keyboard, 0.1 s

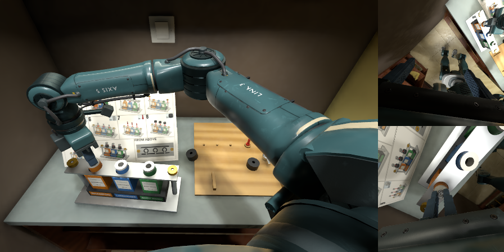R -270 388 304, 0 100 0, 72 0 -69, 13. L -381 8 17, 0 100 0, 82 0 58, 110. Base. Head -35 41. Camera 550, 0 66 75, 100 0 0

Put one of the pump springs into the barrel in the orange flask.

R> x4
